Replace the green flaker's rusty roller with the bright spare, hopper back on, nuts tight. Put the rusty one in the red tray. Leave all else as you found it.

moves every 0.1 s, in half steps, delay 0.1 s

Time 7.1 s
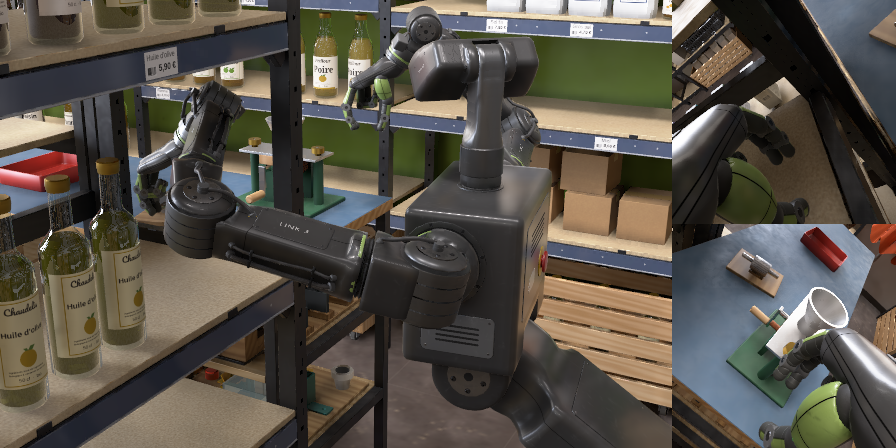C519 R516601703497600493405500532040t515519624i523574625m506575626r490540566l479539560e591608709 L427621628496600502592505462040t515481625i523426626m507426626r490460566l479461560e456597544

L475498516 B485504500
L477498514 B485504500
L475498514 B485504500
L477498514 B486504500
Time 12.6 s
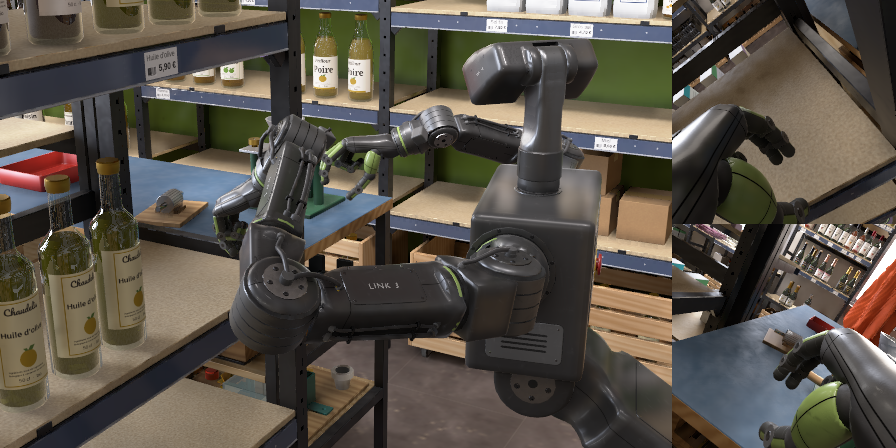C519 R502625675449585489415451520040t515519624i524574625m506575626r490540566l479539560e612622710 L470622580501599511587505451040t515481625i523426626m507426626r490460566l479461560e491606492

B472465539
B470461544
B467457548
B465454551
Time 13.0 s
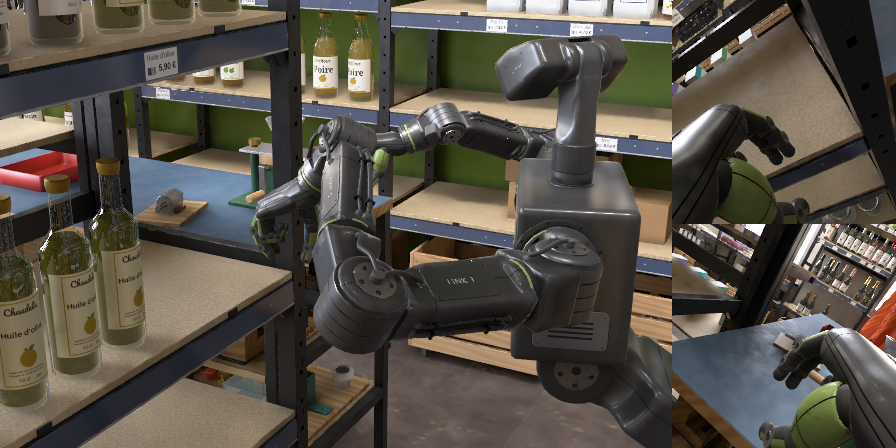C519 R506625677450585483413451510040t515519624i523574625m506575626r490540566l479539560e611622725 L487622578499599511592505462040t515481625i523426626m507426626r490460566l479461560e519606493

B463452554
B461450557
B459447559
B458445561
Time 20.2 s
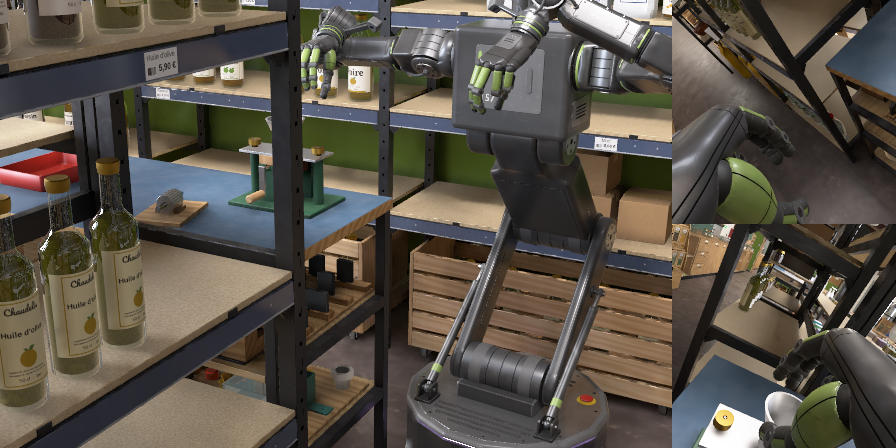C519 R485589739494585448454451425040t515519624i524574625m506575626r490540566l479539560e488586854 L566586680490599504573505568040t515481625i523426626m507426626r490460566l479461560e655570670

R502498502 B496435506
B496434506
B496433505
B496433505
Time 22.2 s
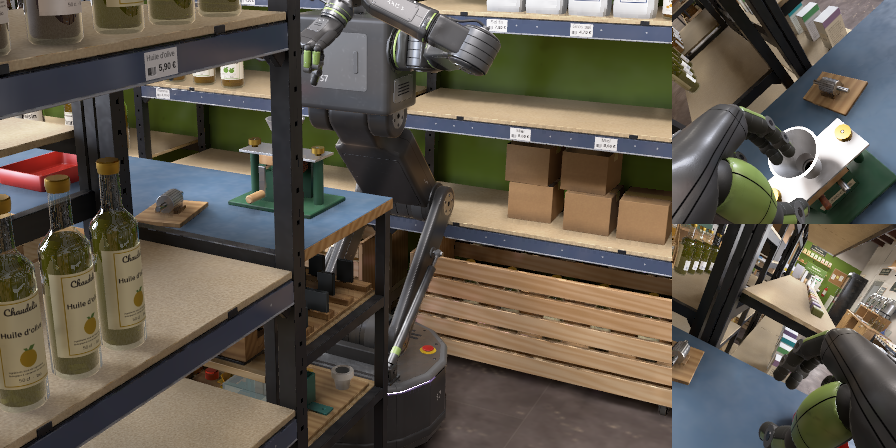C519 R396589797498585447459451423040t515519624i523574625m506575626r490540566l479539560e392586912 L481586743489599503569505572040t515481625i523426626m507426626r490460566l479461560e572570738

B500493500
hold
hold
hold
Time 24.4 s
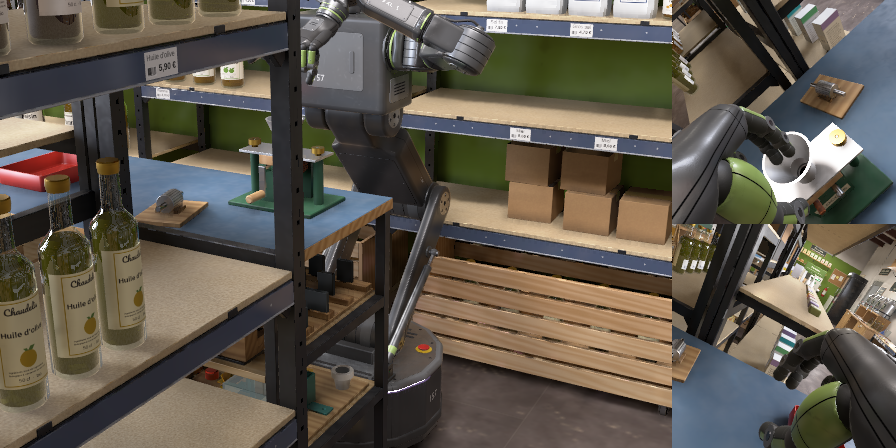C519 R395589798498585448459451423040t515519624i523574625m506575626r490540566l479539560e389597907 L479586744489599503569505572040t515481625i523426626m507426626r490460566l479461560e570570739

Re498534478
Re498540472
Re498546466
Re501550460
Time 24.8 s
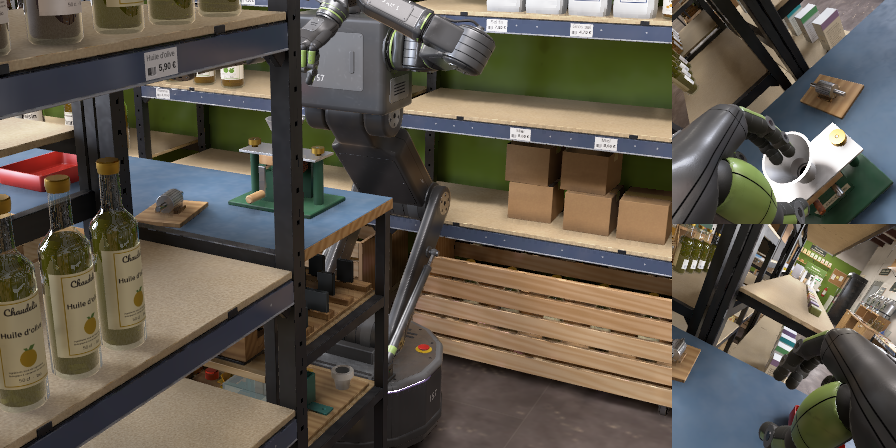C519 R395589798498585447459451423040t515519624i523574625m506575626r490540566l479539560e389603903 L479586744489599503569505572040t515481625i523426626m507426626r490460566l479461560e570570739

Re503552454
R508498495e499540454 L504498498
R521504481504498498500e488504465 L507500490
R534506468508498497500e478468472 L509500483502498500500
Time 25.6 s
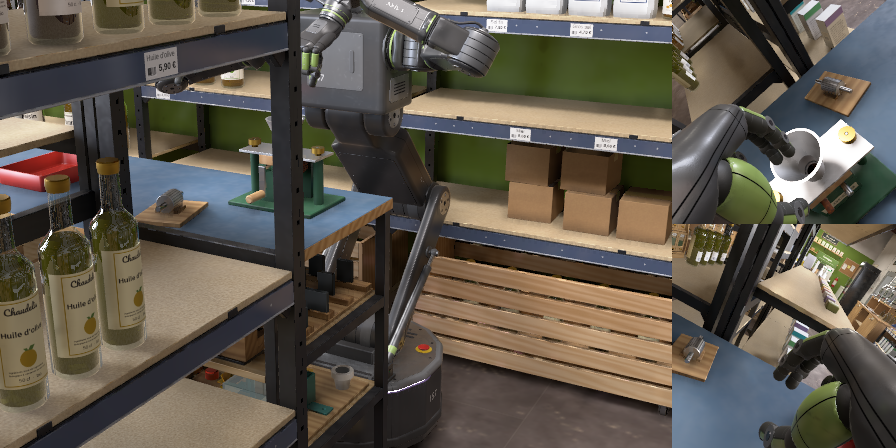C519 R405592787502589455459460418040t515519624i523574625m506575626r490540566l479539560e383607876 L482587738489599505568504573040t515481625i523426626m507426626r490460566l479461560e574573740

R575516425521494493500 L525514454506494502500
R577516425523494494500 L527518452506494502500
R575518427523496492500 L525518454506496504500
R573518427521496491500 L523522458504496504500
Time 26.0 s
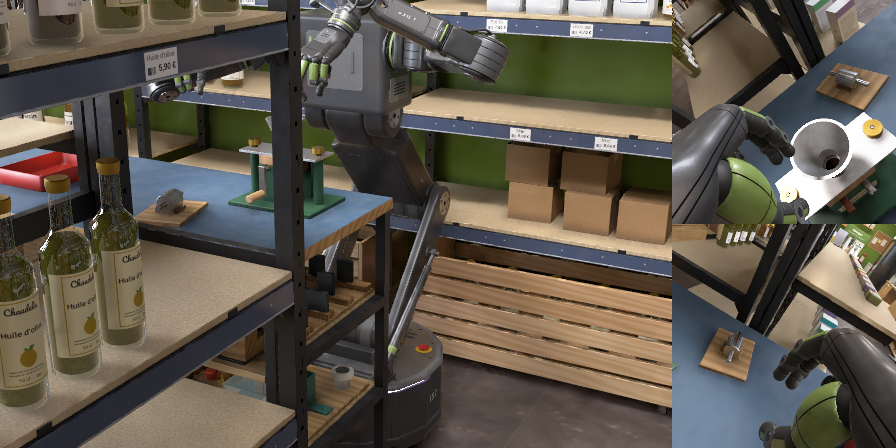C519 R421597771509595471461476411040t515519624i524574625m506575626r490540566l479539560e387606846 L487591728487599509565502576040t515481625i523426626m507426626r490460566l479461560e580577741

R573518427519494491500 L518524465504496502500
R573518427519494493500e538474412 L514528471504496500500
R571518429519496493500e540466421 L510534479504496500500
R569518429517498493500e547478425 L503538486502496502500
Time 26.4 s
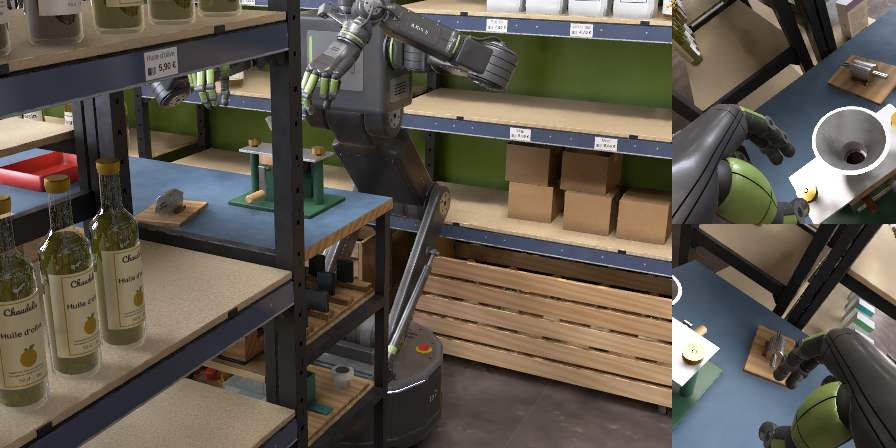C519 R437601755515598486463492407040t515519624i524574625m506575626r490540566l479539560e396601825 L490597720485598512563500578040t515481625i523426626m507426626r490460566l479461560e584580743

R569518433510498495500e553488432 L500536494
R564518438 L498532500
R551512454 L496524504
R534508468 L496516506
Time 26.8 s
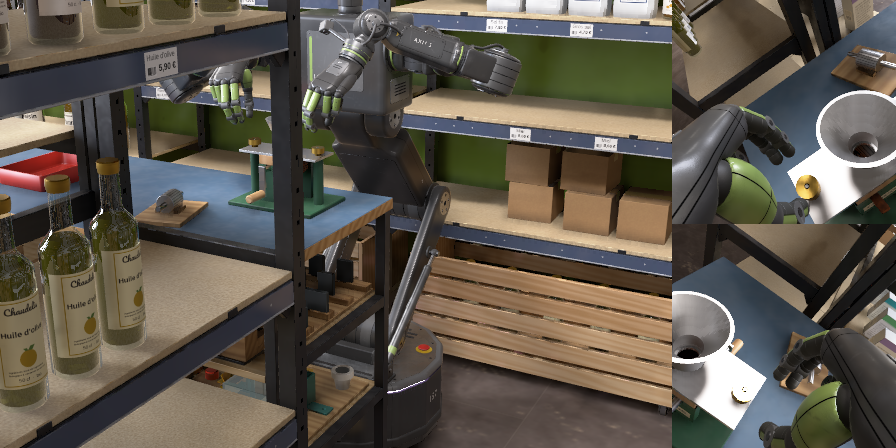C519 R452606741518598493464500407040t515519624i524574625m506575626r490540566l479539560e407599813 L490605718484598512562500578040t515481625i523426626m507426626r490460566l479461560e585584743

R517502485
L498500504
hold
hold
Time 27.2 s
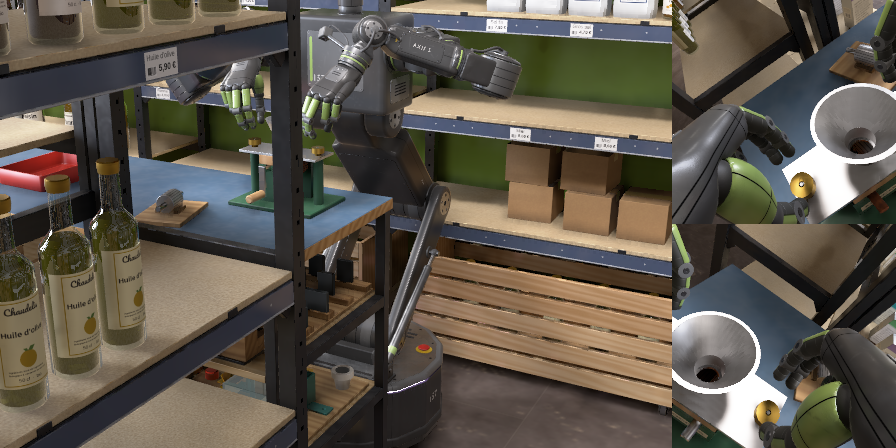C519 R455606738518598493464500407040t515519624i524574625m506575626r490540566l479539560e409599811 L490607719484598512562500578040t515481625i523426626m507426626r490460566l479461560e585584743

hold
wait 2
R498498506 L498496504
hold
hold
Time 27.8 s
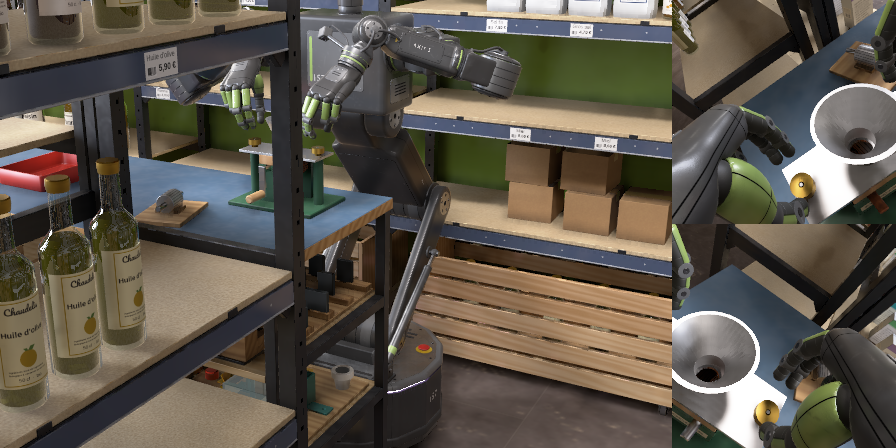C519 R455606738518598493464500407040t515519624i524574625m506575626r490540566l479539560e409600811 L490607719484598512562500578040t515481625i523426626m507426626r490460566l479461560e585584743

hold
R500520500 L496518502
R500540498 L492538499
R500548496 L490546499
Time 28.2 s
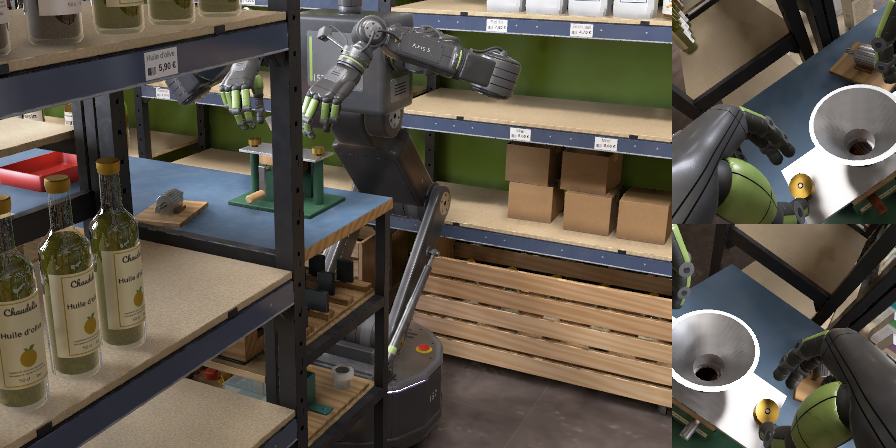C519 R455610738518598493464500407040t515519624i524574625m506575626r490540566l479539560e409602812 L489610719484598512562500578040t515481625i523426626m507426626r490460566l479461560e585586743

R496538496 L488540499
R476522494 L472524496
R457506489 L457506489e457496483
R458500475 L460496475e461496485
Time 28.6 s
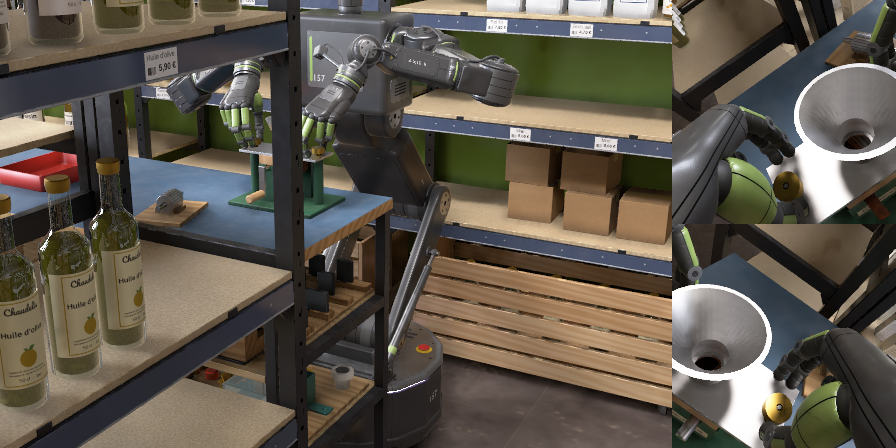C519 R454617736518598493464500407041t515519625i524574625m506575626r490540566l479539560e408605814 L486617717484598513562500578041t515482625i523426626m507426626r490460566l479461560e583588743

R474498464 L477496462e471498490
R505496460500500500500t501505500 L505498458t499495500
R528498468 L528500466t497496499
R543492487t503503500 L545496487t494498499
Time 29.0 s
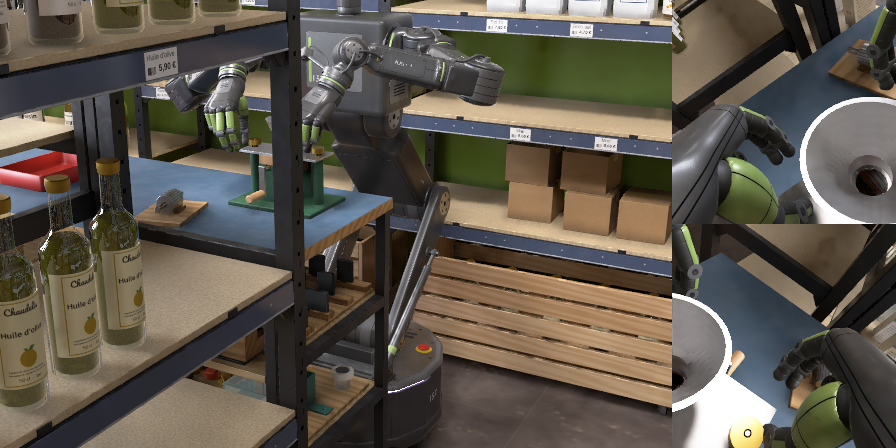C519 R448617729519598493464501407040t511520624i524574625m506575626r490540566l479539560e410603811 L481617710484598513562500578039t520479625i523426626m507426626r490460566l479461560e578587741

R547496509t505500500 L549498510t494501499
R538498535t506496500 L534498532t496504500
R515500549t504492501 L511498547t498506501
R485500545t501490501e476508524 L483496545t500505501
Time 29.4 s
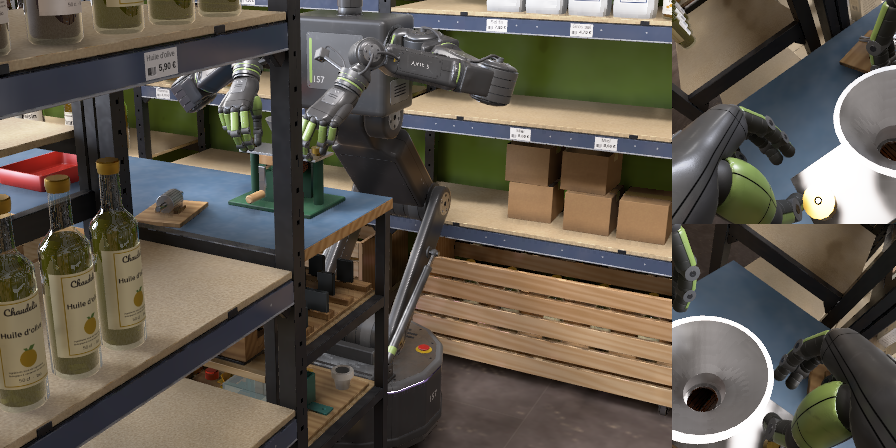C519 R457616730518598493464500407033t519527623i524574625m506575626r490540566l479539560e411605810 L489617712484598512562500579036t512477623i523426626m507426626r490460566l479461560e585587743

R462500531t498491501e470502528 L462496531
R453500507t497495500 L454498505t504502501
R457500483t494499500 L457500481t506498501
R478498464t495503500 L478498464t505493500
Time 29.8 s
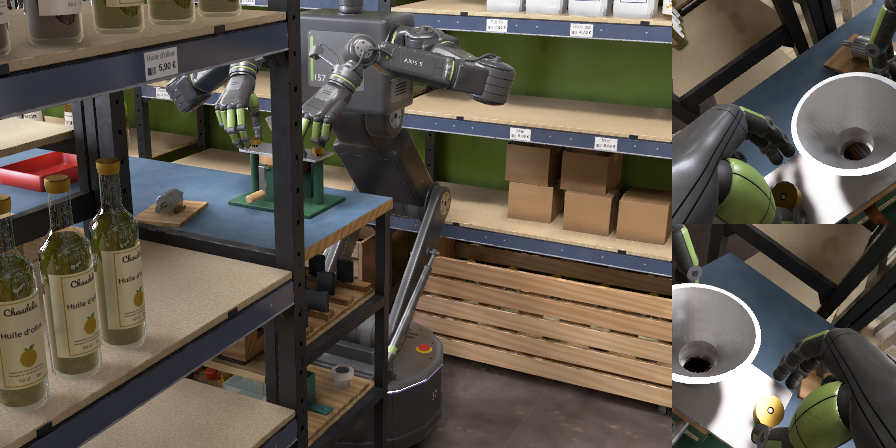C519 R450617735518598493464500407047t518512625i524574625m506575626r490540566l479539560e407605815 L482617716484598513562500578048t513489625i523426626m507426626r490460566l479461560e578587741

R503498458t497507500 L503498456t502491499
R528496470t500506500 L529496464t499491499
R545494487t503505500 L545498483t495494499
R547496513t506503500 L545498509
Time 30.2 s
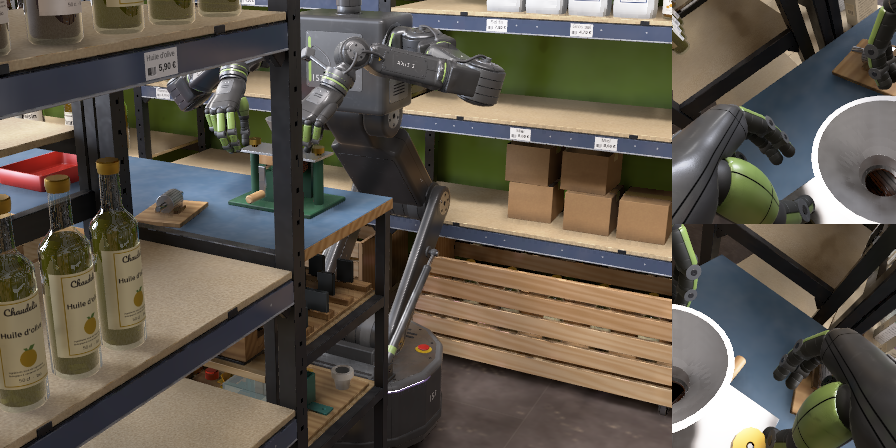C519 R450617727519598493464500407039t509520624i524574625m506575626r490540566l479539560e411603810 L483616709484598513562500579036t521477624i523426626m507426626r490460566l479461560e580587741

R542498535t507498500 L536500531t493503500
R517500547t506491501 L513500545t495508501
R489500549t502487502 L487498549t498512502
R462500533t498488502 L464496534t502512502
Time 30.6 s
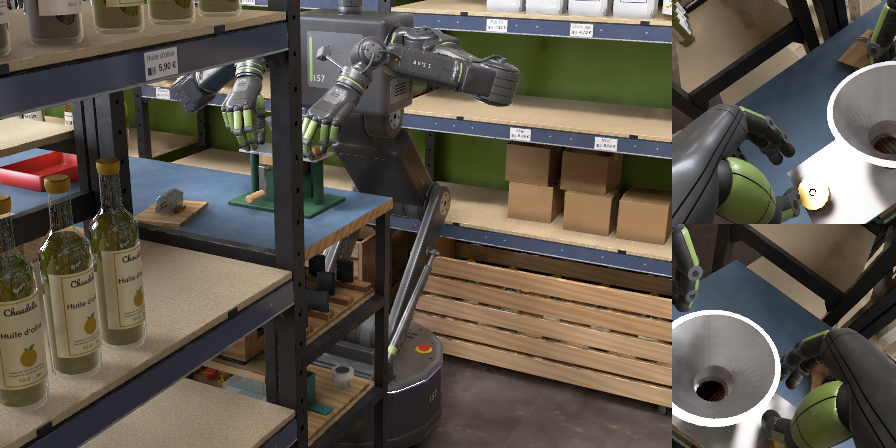C519 R457616732518598493464500407034t520525623i524574625m506575626r490540566l479539560e410605812 L489617713484598512562500579033t509474623i523426626m507426626r490460566l479461560e585588743

R451500511t496491501 L449498512t507508502
R457502485t494496500 L457498483t508501501
R472500466t494502500 L475498462t507496500
R503498460t497505500 L505498458t503494500
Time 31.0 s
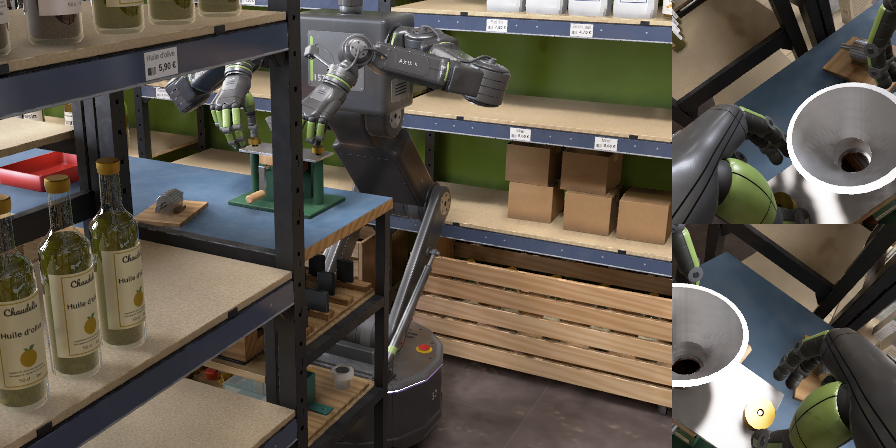C519 R448616733519598493464500407049t515511625i524574625m506575626r490540566l479539560e408604814 L480616715485598513562500578047t516488625i523426626m507426626r490460566l479461560e577588740

R528496468t499506500 L528498466t499493499
R545496489t502507499 L545498485t496494499
R549496510t507506500e515500489 L550498508t493498500
R542498531t511500501e500504502 L536500531t491504501
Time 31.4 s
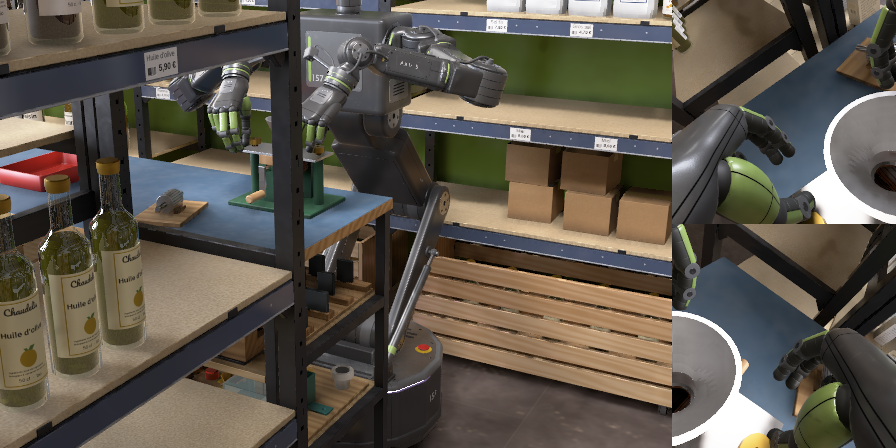C519 R452616727518598493464500407035t506525623i524574625m506575626r490540566l479539560e412603810 L485616709484598512562500579032t521473623i523426626m507426626r490460566l479461560e582588742

R523500548t510492502 L517500547t493510502
R492502550t506486502 L489500549t497514502
R463502538t500486502 L463498538t501513501e471494488
R449500510t498491501 L451498513t505508501
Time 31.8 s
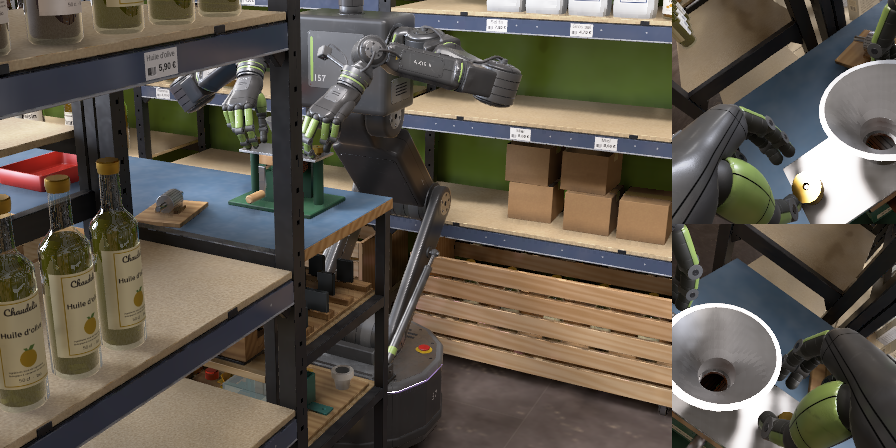C519 R455616734518598493464500407039t521520624i524574625m506575626r490540566l479539560e408605813 L488616715484598512562500579041t508482624i523426626m507426626r490460566l479461560e583587742

R455502485t495496500 L455498485t507502501
R478500464t495501500 L476500464t507496500
R501498458t496507500 L503500456t504491500
R526498468t499510500 L528498466t499489499
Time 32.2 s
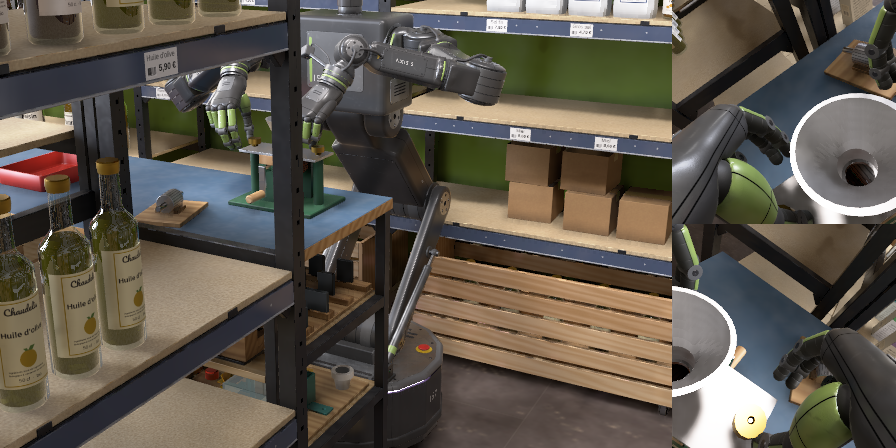C519 R448616731519598493464500407051t513508625i524574625m506575626r490540566l479539560e409603812 L480616712484598513562500578050t520490625i523426626m507426626r490460566l479461560e577588740

R545498485t503511500 L545498481t494491499
R551498510t507509500 L548500507t491496499
R546498533t511503500 L540500533t491502500
R524500552t510494501 L518500553t493507501
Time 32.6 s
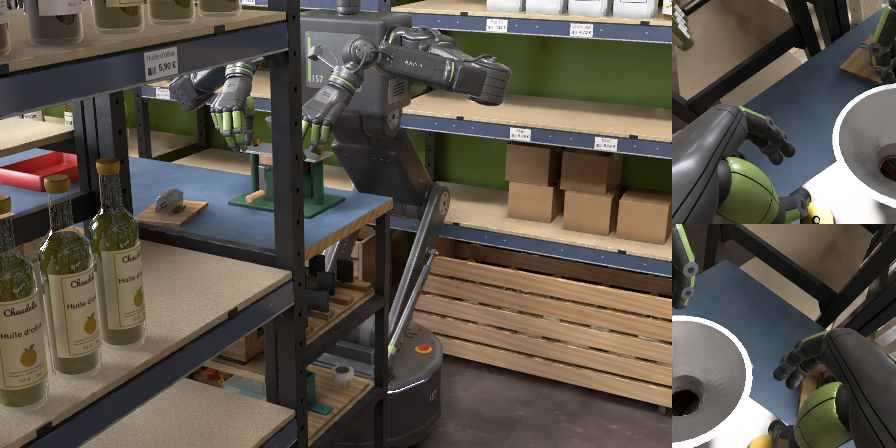C519 R454616728519598493464500407029t511531622i524574625m506575626r490540566l479539560e412604809 L487616709484598512562500579030t516471622i523426626m507426626r490460566l479461560e584587743

R502500560t505487502 L498498560t497511502
R489500543t500487502 L487498543t501511502
Rt498492501 Lt504506502
Rt496498500 Lt504501501
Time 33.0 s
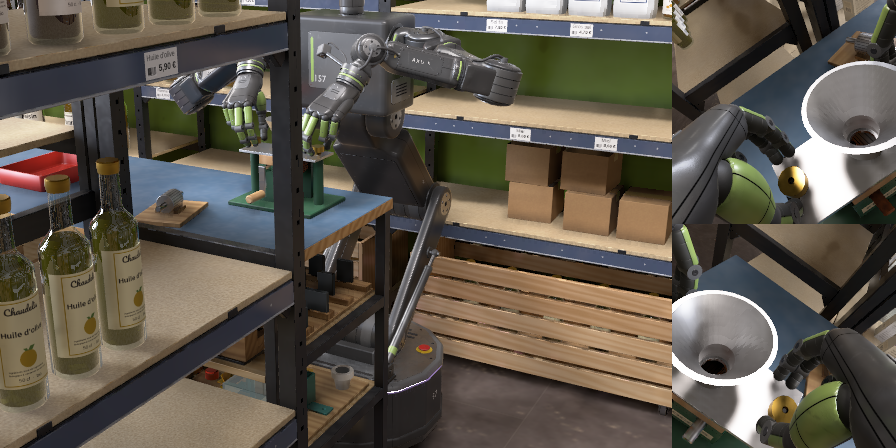C519 R455616737518598493464500407040t519519624i524574625m506575626r490540566l479539560e409606813 L488616718484598512562501579041t511482624i523426626m507426626r490460566l479461560e585588743

Lt503498500
hold
Rt499501500
L500496506
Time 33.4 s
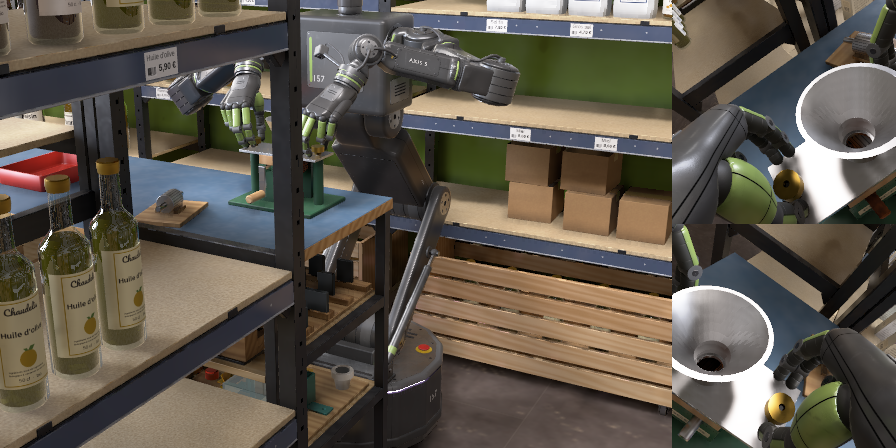C519 R455616737518598493464500407041t515518624i524574625m506575626r490540566l479539560e409606813 L488616718484598512562500578040t515481625i523426626m507426626r490460566l479461560e585588743

R500496504 L500496506
hold
hold
hold
R478500498 L478498496
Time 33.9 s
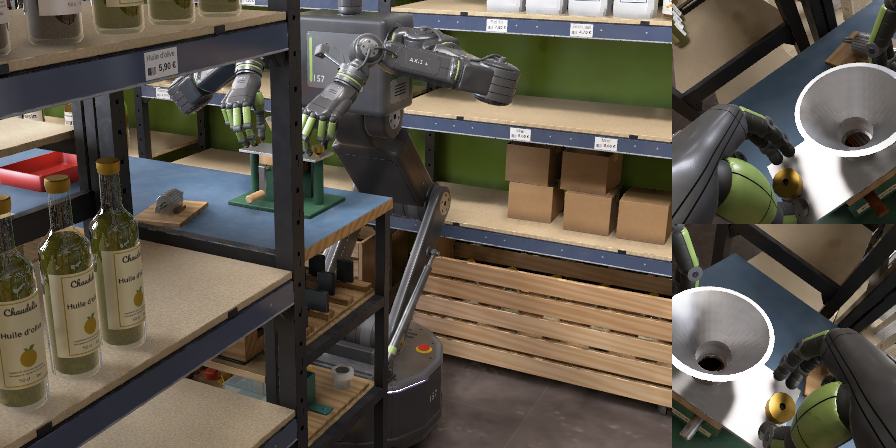C519 R456616737518598493464500407041t515519624i524574625m506575626r490540566l479539560e409606813 L488616718484598512562500578040t515481625i523426626m507426626r490460566l479461560e585588743

R459500491500502500500e483496515 L459498487
R457500479e489492507 L458498477
R468498468e500488496 L472496468498498500500
R493500463t499507500 L497498462t499493499
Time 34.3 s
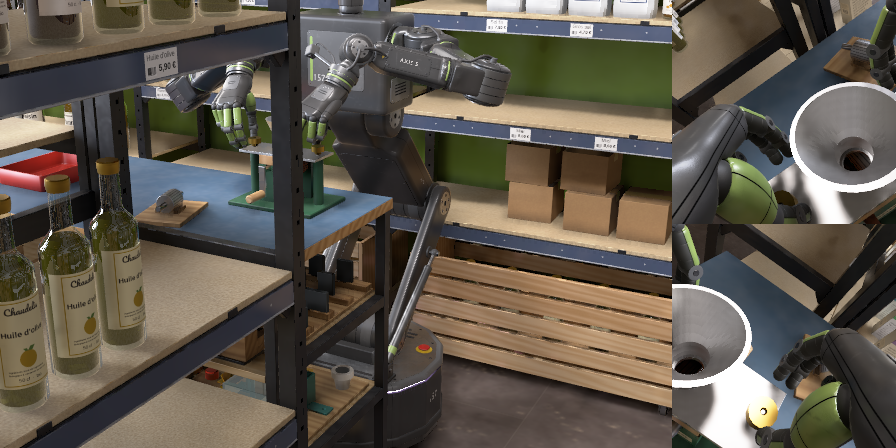C519 R449616734518598493463500407046t514513625i524574625m506575626r490540566l479539560e408604814 L481616715484598513562500578045t517486625i523426626m507426626r490460566l479461560e577588741

R516498465498500500500t502508500 L519498463t498493499
R536496478t503507500 L536500476t496494499
R544494495t505504500 L544500495t494498500
R543496517t506499500 L541500519t494502500
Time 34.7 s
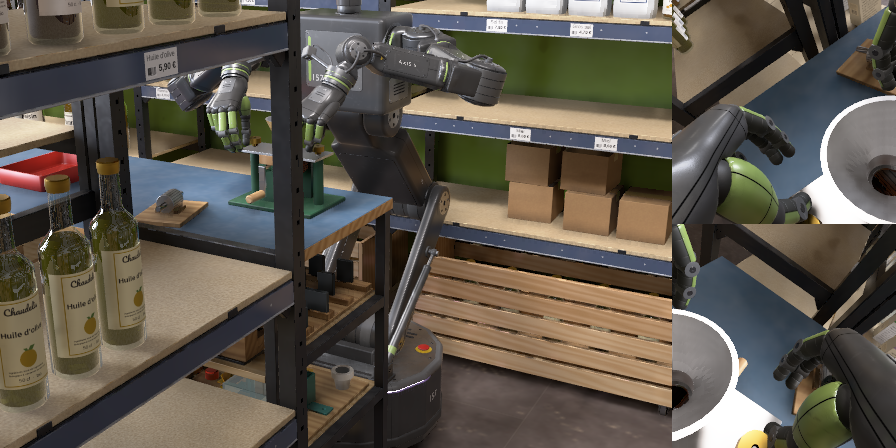C519 R451616727519598493463500407034t511525624i524574625m506575626r490540566l479539560e412603810 L484616708484598512561500579034t518475624i523426626m507426626r490460566l479461560e581588742

R532498534t506494501 L528500534t495506501
R507500545t503491501 L505500542t498508501
R483500543t500490501 L485498543t500509501
R466498526t498493501 L466498530t504508501
